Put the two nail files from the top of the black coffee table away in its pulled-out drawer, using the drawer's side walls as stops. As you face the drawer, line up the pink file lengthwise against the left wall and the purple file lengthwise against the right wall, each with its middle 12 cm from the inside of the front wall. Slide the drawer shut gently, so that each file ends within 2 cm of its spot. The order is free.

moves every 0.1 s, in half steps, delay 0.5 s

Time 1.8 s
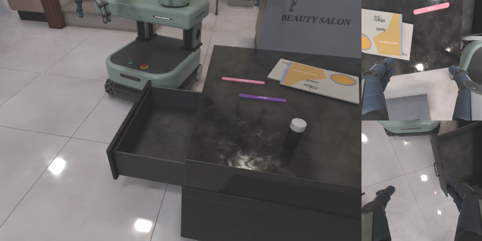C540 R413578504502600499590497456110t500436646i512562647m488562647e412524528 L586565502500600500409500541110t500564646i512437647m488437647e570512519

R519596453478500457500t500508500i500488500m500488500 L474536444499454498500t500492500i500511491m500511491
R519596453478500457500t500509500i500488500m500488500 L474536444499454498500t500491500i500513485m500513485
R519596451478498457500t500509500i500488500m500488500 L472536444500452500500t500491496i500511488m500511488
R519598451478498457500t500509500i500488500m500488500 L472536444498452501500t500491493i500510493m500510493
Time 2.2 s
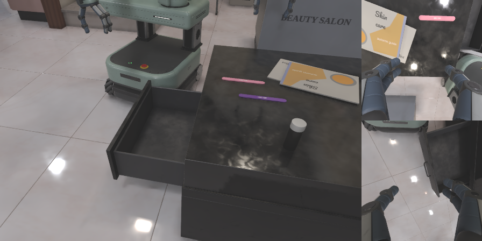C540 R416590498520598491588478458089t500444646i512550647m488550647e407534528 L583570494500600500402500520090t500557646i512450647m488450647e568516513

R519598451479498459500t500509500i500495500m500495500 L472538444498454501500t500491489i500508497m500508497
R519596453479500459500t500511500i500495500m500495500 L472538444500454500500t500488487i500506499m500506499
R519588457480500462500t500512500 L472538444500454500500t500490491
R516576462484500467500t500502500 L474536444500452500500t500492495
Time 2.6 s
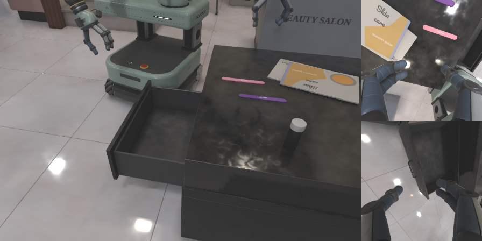C540 R420606489544588481579452463066t500453646i512536647m488536647e398551526 L578577484500600500400500493064t500547646i512466635m488466635e564522504

R511556473487500475500t500509498i500491498m500491498 L474536444499452498500t500494498
R506538481492500484500t500503499i500498499m500498499 L474536444499454498500t500502502
R503520490495500491500t500512497i500493498m500493498 L472536444498454501500t500497500
Rt500501501i500504501m500504501 L472536444498454501500
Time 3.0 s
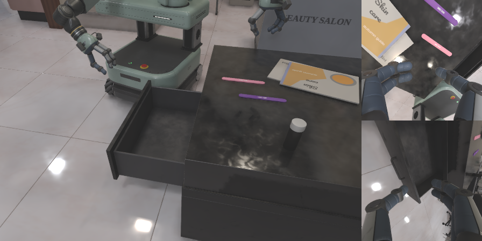C540 R424623481564572472565430470045t500465646i512527647m488527647e391572523 L574584475500600500406500466040t500533633i512475631m488475631e561527496

L472538444498452501500
L472536444500452500500
L474538444500452500500
L474536444500454500500
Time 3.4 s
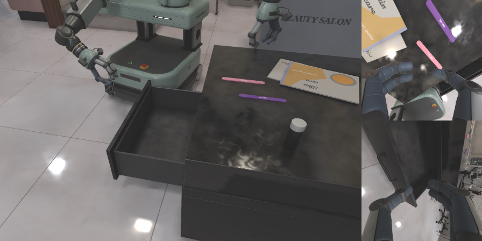C540 R427632476573560468555420476032t500472645i512522646m488522646e388588520 L570590465500600501419501442035t500528631i512476630m488476630e557533487

L474536444499454498500
L472536444499454498500
L473534448500456500500
L476532451498458501500
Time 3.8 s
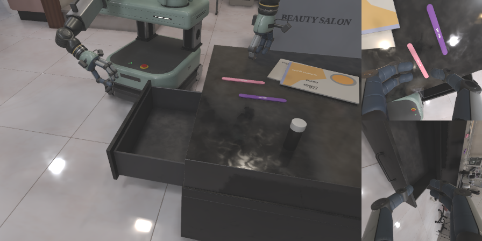C540 R427632476574559467554419476034t500474645i512525646m488525646e387590519 L565597456500600500438500422032t500525630i512476630m488476630e554538479

L482526462498468501500
L486516473500476500500
L493508486
hold
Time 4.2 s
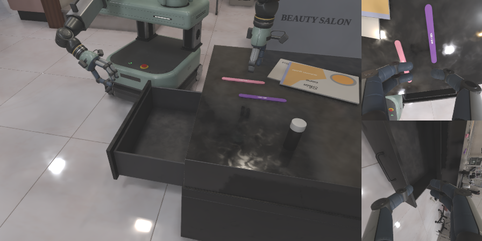C540 R427632476574559467554419476035t500473646i512525646m488525646e387590519 L561603446500600500461501408031t500525630i512476630m488476630e551543470

hold
hold
hold
hold
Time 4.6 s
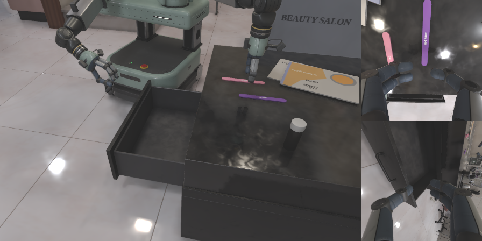C540 R427632476574559467554419476035t500473646i512525646m488525646e387590519 L558608440500600500479500402031t500525630i512476630m488476630e549548463

L498496501
hold
L498494501
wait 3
L500506500
L501516497
L502534495
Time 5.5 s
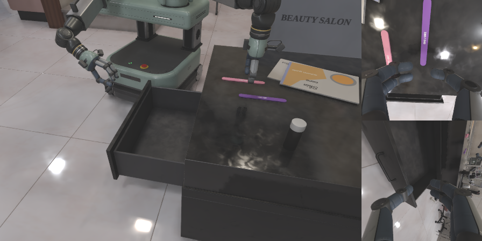C540 R427632476574559467554419476035t500473646i512525646m488525646e387590519 L558608439500600501480500402031t500525630i512476630m488476630e548548462

L504550492
L506562492
L504568492
L502560495
L499548498
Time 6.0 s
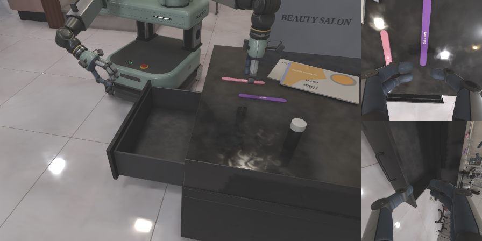C540 R427632476574559467554419476035t500473646i512525646m488525646e387590519 L558609439500600501480500402031t500525630i512476630m488476630e548549462

L500534500497498499500
L499524503
L499514503
L500506500500500500500
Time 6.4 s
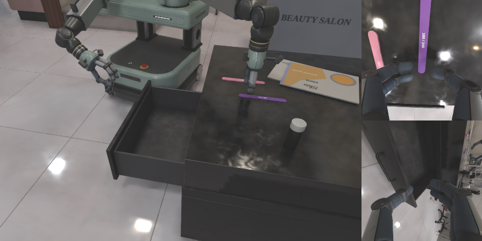C540 R427632476574559467554419476035t500473646i512525646m488525646e387590519 L559618438500600501480501402031t500525630i512476630m488476630e549557461

L500500500
R500498500
hold
Li500500501m500500501
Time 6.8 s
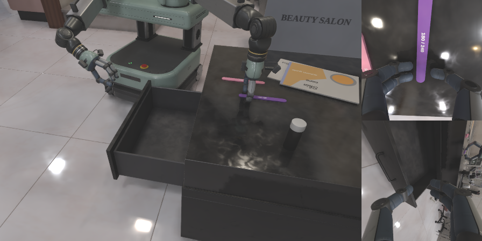C540 R427632476574559467554419476035t500473646i512525646m488525646e387590519 L559626438500600500480500402031t500525630i512476630m488476630e549563461

Lt500496500i500505500m500504500
hold
Lt500496500i500505500m500505500
Lt500497500i500504500m500504500
Li500504500m500504500
Lt500497500i500504500m500504500
Lt500497501i500504501m500504501
